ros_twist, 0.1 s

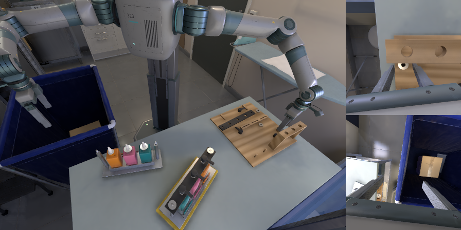R 565 -339 230, 0 0 -100, -70 -71 0, 128. L 103 848 52, 0 0 -100, 80 -60 0, 59. Base. Camera 865 381 789, -64 -20 -74, -30 95 1

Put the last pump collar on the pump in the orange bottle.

right_twist: {linear: {x: 0.000, y: 0.000, z: 0.000}, angular: {x: 0.00, y: 0.00, z: 0.00}}
right_gripper: {position: 0.128}
left_twist: {linear: {x: -0.001, y: -0.002, z: -0.069}, angular: {x: 0.00, y: 0.00, z: 0.00}}
left_gripper: {position: 0.059}
cmd_vel: {linear: {x: 0.000, y: 0.000}, angular: {z: 0.00}}
